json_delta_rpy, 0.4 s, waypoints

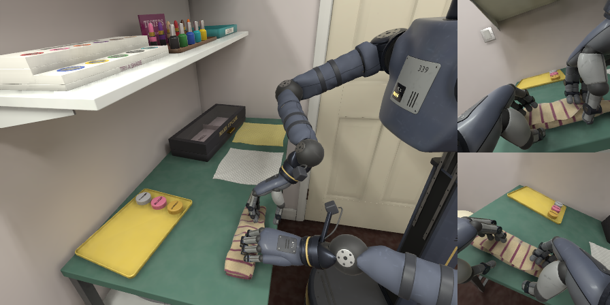R 478 116 509, 4 29 -96, 97 -23 -3, 41, tips 15 19 125, 21 74 126, 4 75 127, -14 74 123, -29 76 110. L 503 202 501, 42 -43 -80, -88 2 -47, 41, tips 15 -19 124, 21 -75 126, 4 -75 126, -13 -73 123, -28 -74 110. Base. Camera 524 623 1021, 8 -86 -50, -100 -6 -6

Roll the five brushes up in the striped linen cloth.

{"right": {"position": {"x": -13.3, "y": 3.2, "z": 7.3}, "grip": 0.46, "thumb": {"thumb_x": 0.3, "thumb_y": -1.7, "thumb_z": 0.0}, "index": {"index_x": -0.1, "index_y": 2.3, "index_z": -0.2}, "middle": {"middle_x": 0.3, "middle_y": 1.6, "middle_z": -0.8}, "ring": {"ring_x": 1.5, "ring_y": 3.8, "ring_z": -1.5}, "little": {"little_x": 1.6, "little_y": 2.6, "little_z": -0.8}}, "left": {"position": {"x": -12.9, "y": 2.6, "z": 3.5}, "rotation": {"roll": 0.2, "pitch": 0.3, "yaw": -0.1}, "grip": 0.47, "thumb": {"thumb_x": -0.1, "thumb_y": 3.1, "thumb_z": -0.4}, "index": {"index_x": 0.0, "index_y": -2.3, "index_z": -0.2}, "middle": {"middle_x": -0.1, "middle_y": -1.3, "middle_z": -0.8}, "ring": {"ring_x": -0.3, "ring_y": -4.3, "ring_z": -0.5}, "little": {"little_x": 0.8, "little_y": -4.9, "little_z": -0.8}}}
